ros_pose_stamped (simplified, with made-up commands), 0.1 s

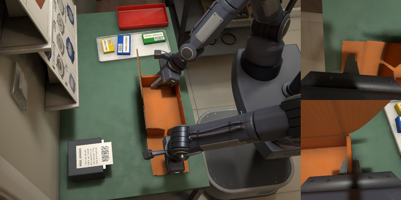R 498 -98 22, 55 1 -84, 0 -100 -1, 9. L 496 233 36, 10 -6 -99, -1 -100 6, 0. Base. Camera 620 555 1035, -8 -49 -87, -99 12 3
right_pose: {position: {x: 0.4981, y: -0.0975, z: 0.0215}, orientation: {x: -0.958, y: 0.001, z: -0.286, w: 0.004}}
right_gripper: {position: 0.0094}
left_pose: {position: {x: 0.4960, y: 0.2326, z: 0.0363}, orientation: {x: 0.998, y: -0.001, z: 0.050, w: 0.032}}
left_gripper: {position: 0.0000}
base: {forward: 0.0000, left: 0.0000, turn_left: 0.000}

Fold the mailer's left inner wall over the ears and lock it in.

right_pose: {position: {x: 0.5000, y: -0.0983, z: 0.0128}, orientation: {x: -0.955, y: -0.002, z: -0.298, w: -0.001}}
right_gripper: {position: 0.0064}
left_pose: {position: {x: 0.4921, y: 0.2707, z: 0.0246}, orientation: {x: 1.000, y: -0.006, z: 0.003, w: 0.001}}
